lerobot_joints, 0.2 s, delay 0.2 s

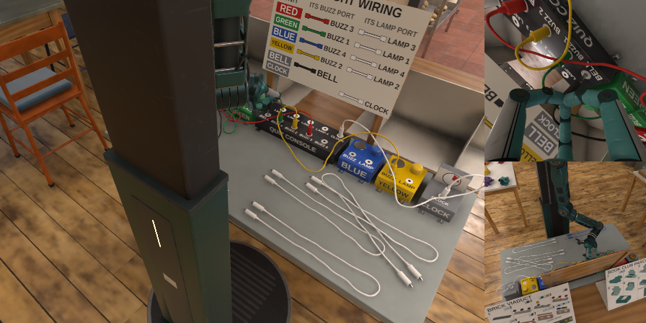R joints -51 -1 76 -68 -99 -28, 414 100 104, 69 -21 -69, -4 94 -33, 0, tips 0 -9 138, 5 3 134, -8 5 138. Torso joints 808. Base. Camera -417 -411 781, 57 43 -70, 60 -80 1
{"j1.pos": -51.4, "j2.pos": -0.7, "j3.pos": 76.1, "j4.pos": -67.7, "j5.pos": -99.5, "j6.pos": -28.5, "grip.pos": 0, "thumb_x.pos": 0.0, "thumb_y.pos": -9.5, "thumb_z.pos": 137.5, "index_x.pos": 5.0, "index_y.pos": 2.9, "index_z.pos": 134.5, "middle_x.pos": -8.4, "middle_y.pos": 4.8, "middle_z.pos": 138.0, "t1.pos": 808.4, "forward.pos": 0.0, "left.pos": 0.0, "turn_left.pos": 0.0}

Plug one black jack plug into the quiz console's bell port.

{"j1.pos": -52.7, "j2.pos": -0.6, "j3.pos": 74.1, "j4.pos": -66.9, "j5.pos": -99.9, "j6.pos": -26.4, "grip.pos": 1, "thumb_x.pos": 0.0, "thumb_y.pos": 5.9, "thumb_z.pos": 125.6, "index_x.pos": -8.0, "index_y.pos": -4.1, "index_z.pos": 123.0, "middle_x.pos": 10.6, "middle_y.pos": -6.2, "middle_z.pos": 120.7, "t1.pos": 808.4, "forward.pos": 0.1, "left.pos": 0.0, "turn_left.pos": 0.0}
